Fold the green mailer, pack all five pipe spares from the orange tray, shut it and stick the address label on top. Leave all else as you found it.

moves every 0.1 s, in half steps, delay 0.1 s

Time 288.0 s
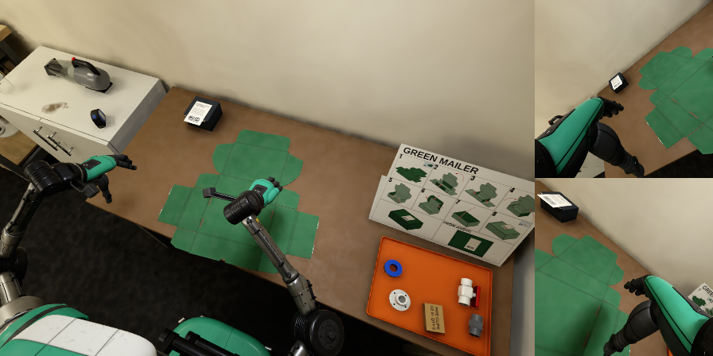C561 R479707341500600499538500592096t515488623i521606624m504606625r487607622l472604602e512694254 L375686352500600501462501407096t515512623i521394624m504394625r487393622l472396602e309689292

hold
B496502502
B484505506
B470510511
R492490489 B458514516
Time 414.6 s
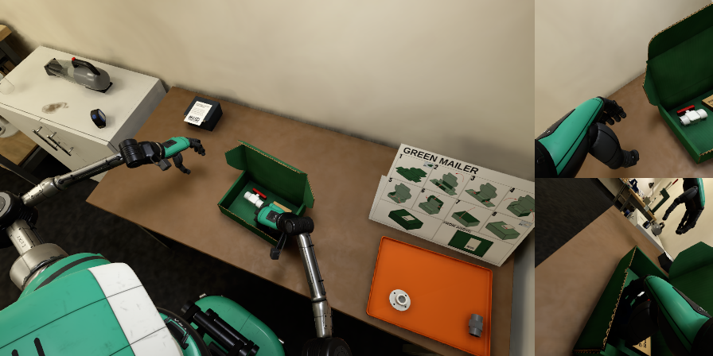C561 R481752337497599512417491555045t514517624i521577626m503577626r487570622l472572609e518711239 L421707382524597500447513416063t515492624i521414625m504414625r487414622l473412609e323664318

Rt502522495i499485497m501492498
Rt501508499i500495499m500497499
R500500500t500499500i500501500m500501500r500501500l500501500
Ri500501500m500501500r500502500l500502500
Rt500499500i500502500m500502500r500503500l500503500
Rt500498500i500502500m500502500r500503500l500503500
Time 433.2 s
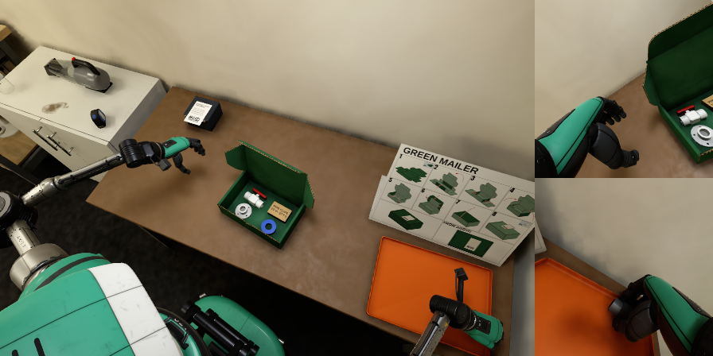C561 R632751259525597498589476460026t516524624i521565625m503565625r488560621l473563609e535698213 L421707382524597500447513416063t515492624i521414625m504414625r487414622l473412609e323664318

R493418502
R478418508t500527491i499482494
R458442519500498500500t501531489i499480493m501487495
R430466533499486502500t501535486i499478491m501486494r500497499
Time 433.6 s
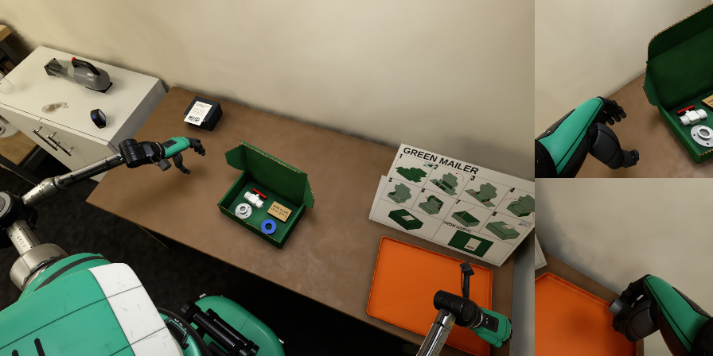C561 R626736262526597499589475462026t516524624i522565625m503565625r488560621l473563609e537696207 L421707382524597500447513416063t515492624i521414625m504414625r487414622l473412609e323664318

R406480543496474505500t501536485i499477491
R391486549495462506500e497492445
R384488554494452508500e499484449
R381490554492448509500e499484457
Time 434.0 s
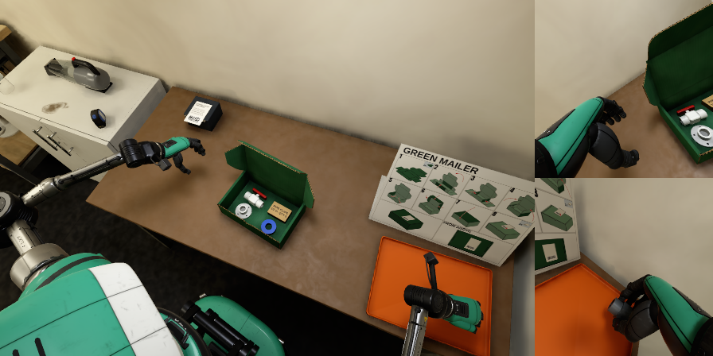C561 R606733272523597501596477486025t516524624i523564625m504565625r487560621l473563609e536694196 L421707382524597500447513416063t515492624i521414625m504414625r487414622l473412609e323664318

R381490554492448509500e499486467
R384490554492448509500e500488479
R384490554492448509500e499492489
R383490555494448508500e500498497
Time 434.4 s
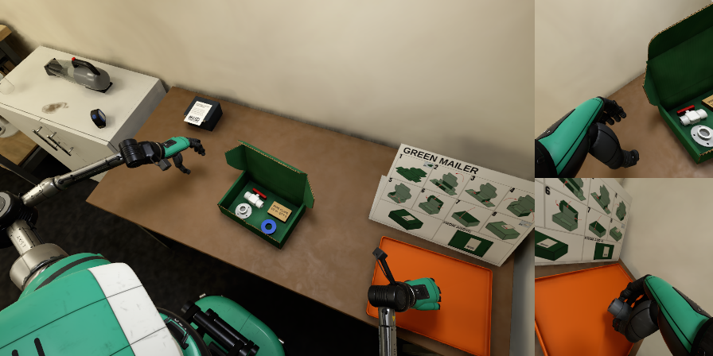C561 R580731283517599503596483524025t516524624i523564625m504565625r487560621l473563609e536692191 L421707382524597500447513416063t515492624i521414625m504414625r487414622l473412609e323664318

R383488555494448508500e500502506
R383490555494450508500e501508517
R383490555492450509500
R383490555494448510500
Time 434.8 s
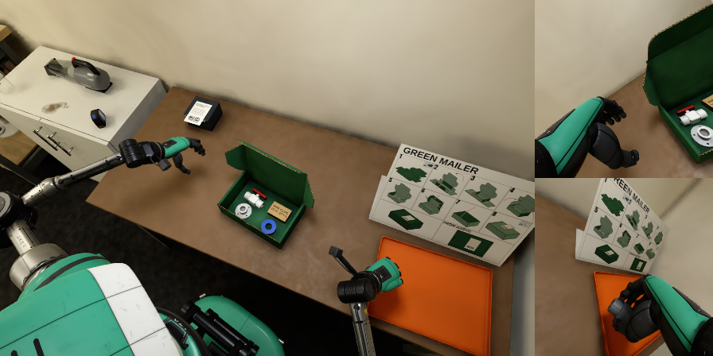C561 R555730295510599502581490558025t516524624i523564625m504565625r487560621l473563609e536694194 L421707382524597500447513416063t515492624i521414625m504414625r487414622l473412609e323664318

R384488554495448509500
R384488554494448508500
R384488554494448508500
R385488555494448508500
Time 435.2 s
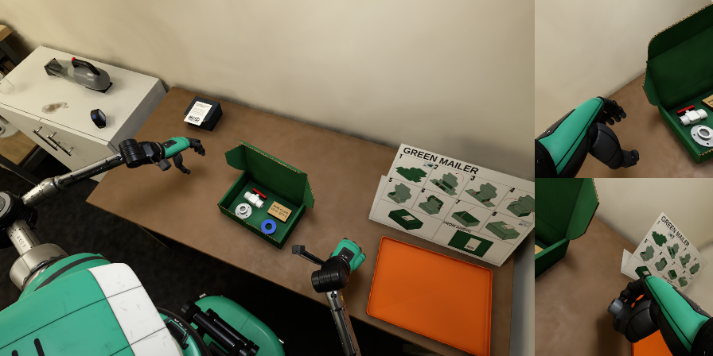C561 R530727306504600500554498584025t516524624i523564625m504565625r487560621l473563609e535699205 L421707381524597500447513416063t515492624i521414625m504414625r487414622l473412609e323664318

R384490554494450508500
R384488554494450508500
R389490553495450509500
R413492547502450510500e487504552
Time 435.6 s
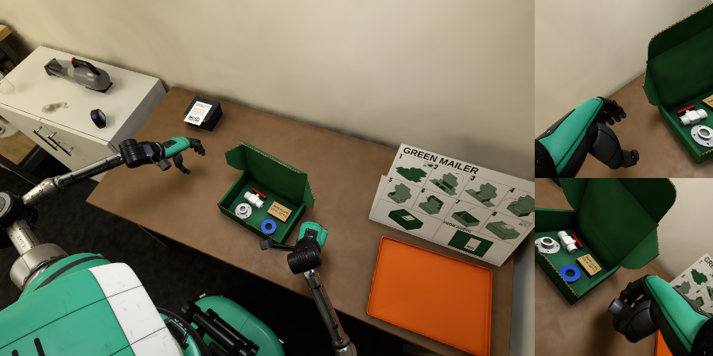C561 R503725319499600495514505599025t516524624i523564625m504565625r487560621l473563609e531704221 L421707382524597500447513416063t515492624i521414625m504414625r487414622l473412609e323664318

R440496541511450509500
R453498537514452509500
R456500536512452510500
R455498538514450512500
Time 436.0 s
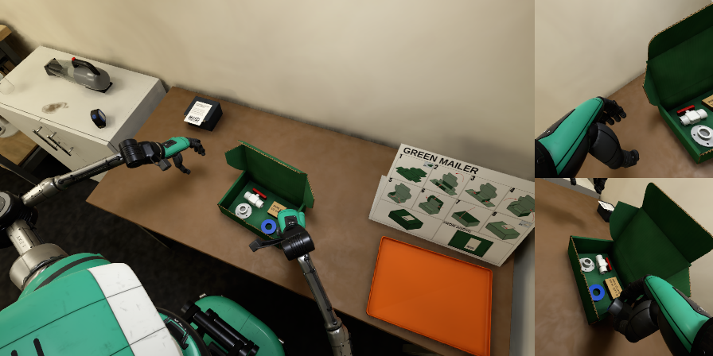C561 R492725327493600502477497597025t516524624i523564625m504565625r487560621l473563609e529704228 L421707381524597500447513416063t515492624i521414625m504414625r487414622l473412609e323664318

R454500539514450512500m501485494r501496499
R456500539514452509500
R456502539514452509500
R455504538514452512500
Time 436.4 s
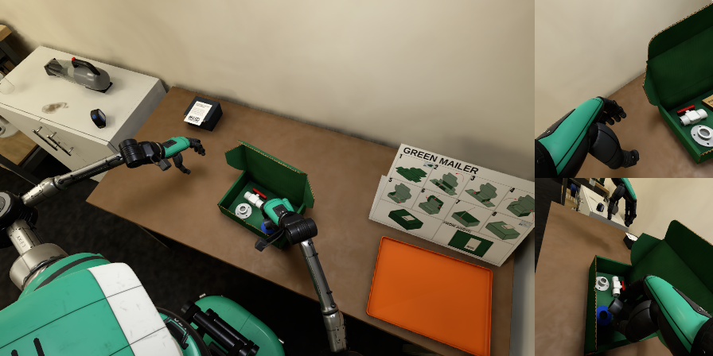C561 R481725336484598507444485582025t516524624i524564625m504565625r488560622l473563609e525705236 L421707382524597500447513416063t515492624i521414625m504414625r487414622l473412609e323664318

R454508539512454510500
R450514544512458508500
R448518543510466506500
R464514527506480505500
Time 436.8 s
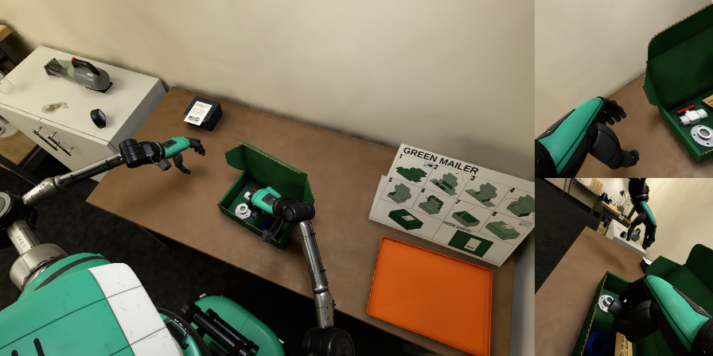C561 R471728344477597508426477563025t516524624i524564625m504565625r488560622l473563609e517706248 L421707382524597500447513416063t515492624i521414625m504414625r487414622l473412609e323664318

hold
hold
hold
hold
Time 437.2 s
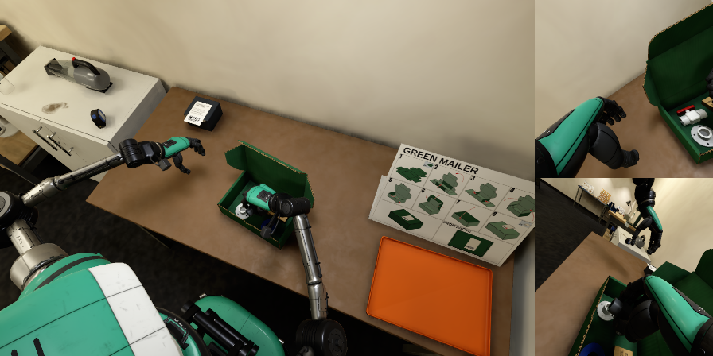C561 R470729345475597508424475561025t516524624i524564625m504565625r488560622l473563609e515706249 L421707381524597500447513416063t515492624i521414625m504414625r487414622l473412609e323664318

hold
R499540502
R497578503
R497588500t503537485m501485493r501495498
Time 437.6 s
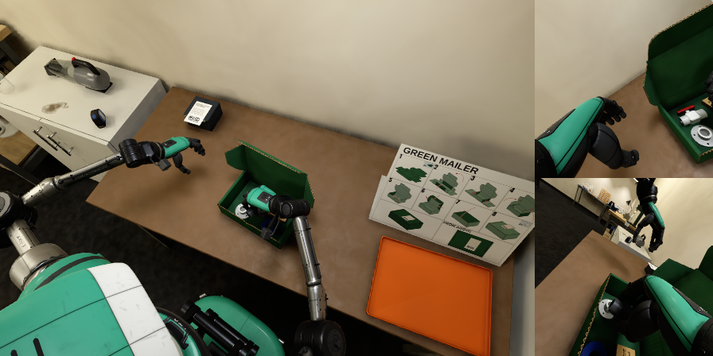C561 R469737345475597508424476561025t516524624i524564625m504565625r488560622l473563609e514709248 L421707382524597500447513416063t515492624i521414625m504414625r487414622l473412609e323664318

R499574502
R500560500
R500544500
R500524500t502537485i496477490
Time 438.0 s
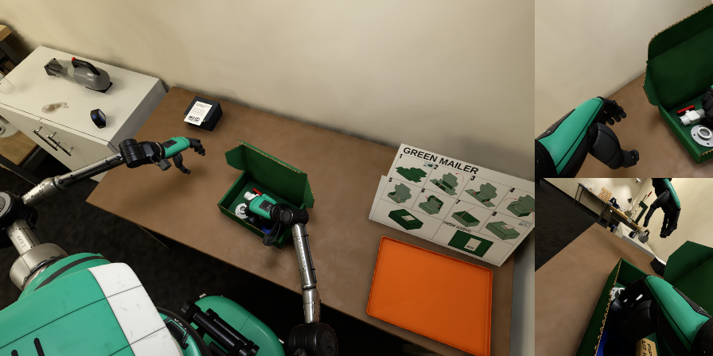C561 R469750345475597508424476561025t516524624i524564625m504565625r488560621l473563609e510712247 L421707382524597500447513416063t515492624i521414625m504414625r487414622l473412609e323664318

R500508500t501528491i497482493m501489496r500497499
Rt500510498i499494498m500496499r500499500
Rt500499500i502500500m500501500r500501500
Rt500499500i501501500m500502500r500502500l500502500
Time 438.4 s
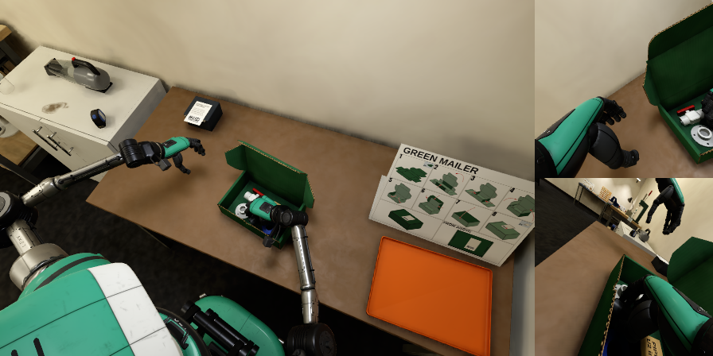C561 R469752346475597508424476561028t516522624i522564625m504566625r488560621l473563609e510713247 L421707382524597500447513416063t515492624i521414625m504414625r487414622l473412609e323664318

Rt500499500i501502500m500502500r500503500l500503500
Rt500499499i501502500m500502500r500503500l500504500
Rt500496499i501506500m500505500r500508500l500507500
Rt499492500i499512500m500511500r500511500l500513500
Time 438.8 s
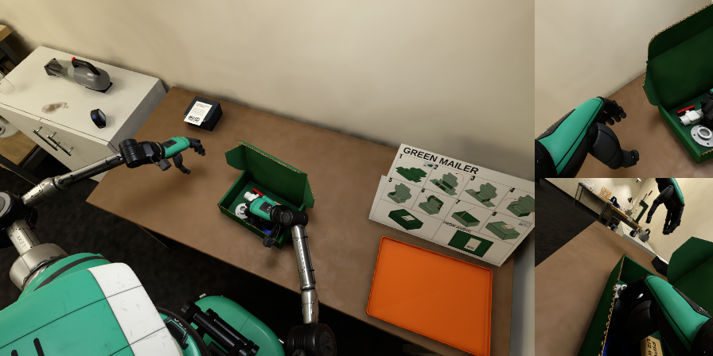C561 R469752346475597508424476561033t516520624i524568625m504569625r488564621l473567609e510713247 L421707382524597500447513416063t515492624i521414625m504414625r487414622l473412609e323664318

Rt499494500r500511500l500513500
R500498500t499497501i498506500r499510500l500509500
hold
Ri499500500
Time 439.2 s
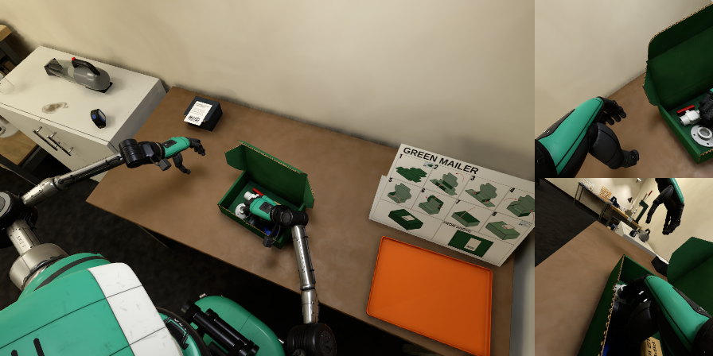C561 R469751346475597508424476561049t515514624i522578625m504578625r488577621l473580609e510713247 L421707382524597500447513416063t515492624i521414625m504414625r487414622l473412609e323664318

R501472498t500501500 L511502512495496490500t500495500i500505500m500505500r500505500l500505500
R500424497r500501500 L528504532484490476500
R503396497500502500500e530468507 L542508546476484464500t500498500i500501500m499500500
R507400495497506500500 L548510551474482460500t500491500i500504500m500501500r500502500
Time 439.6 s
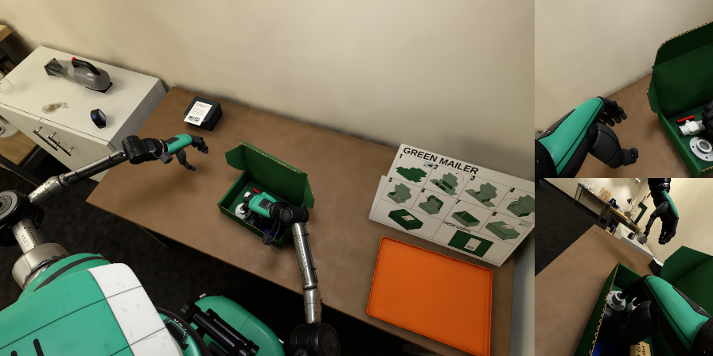C561 R469738345476597509425475561048t515515624i521578625m504578625r487579621l473580609e514709247 L427708387540591492455512412055t515488624i521419625m504418625r487418622l473417609e326669322

R519422487493514505500 L551512551475482461500t500498500i500501500m500501500
R532446475491526508500 L553512552477482459500t500495500i500504500m500503500
R549466460488536511500 L554512551477482459500t500503500i500499500
R561478450486542514500 L554512551475482461500
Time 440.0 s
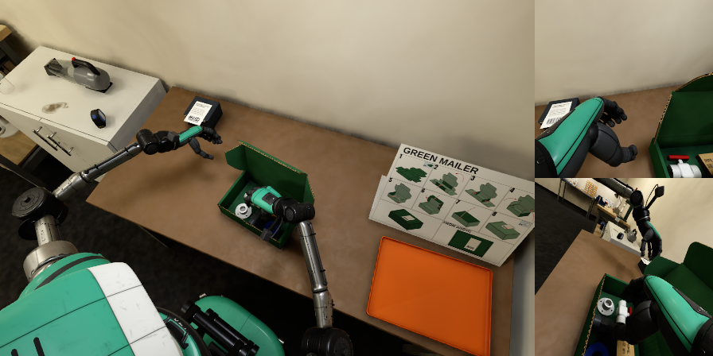C561 R476725340472596507438476575048t515515624i521578625m504578625r487579621l473581609e521707241 L439710398566573483469506405049t515484624i521421625m504420625r487419622l473417609e335679328

R571484447484546515500 L553510537482486469500
R572486449484548515500 L551504511492492485500
R574484450484548515500 L538500495
R576480454483546514500 L518498494
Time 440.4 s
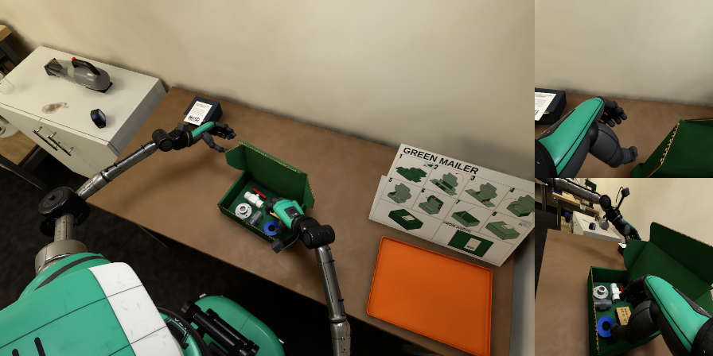C561 R491722329464593508471481594048t515515624i521578625m504578625r487579621l473581609e528707224 L450711402576562481475501403052t515487624i521419625m504420625r487419622l473417609e343685331

R579480457483546514500
R579480459483548514500
R572482480489548517500t500498500i500502500m500502500r500502500l500502500
R564484515499546523500
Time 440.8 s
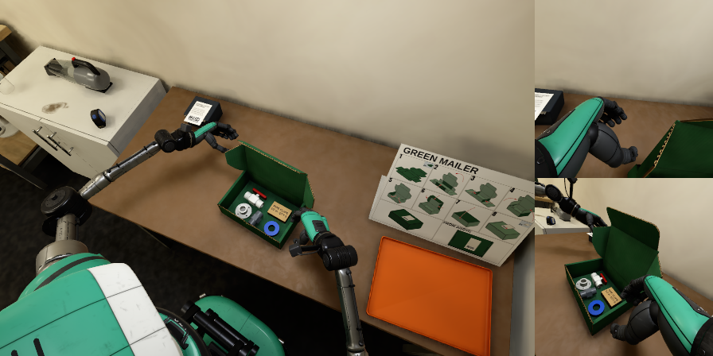C561 R509717322456589514512490599050t515514624i521579625m504579625r487580621l473582609e532704212 L450711402576562482475501403052t515487624i521419625m504420625r487419622l473417609e343685331

R556486537508546525500l500502500
R552488541509548523500
R550490540509548523500
R550490537511548525500
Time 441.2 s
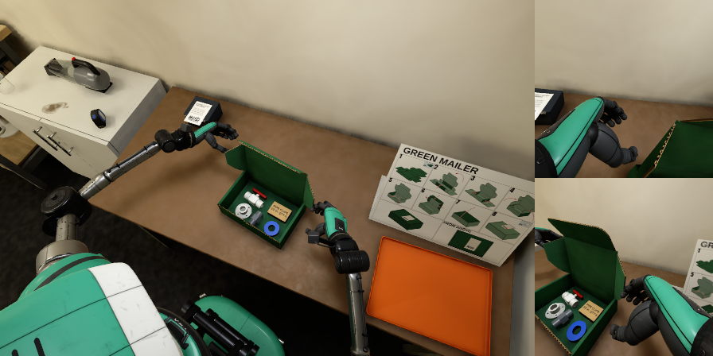C561 R519714331450580534544489589052t515513624i521580625m504580625r487581621l473583609e530706212 L450711402576562482475501403052t515487624i521419625m504420625r487419622l473417609e343685331

R548492536511548525500
R546492536511548525500
R543492536511548525500
R541492535509546523500
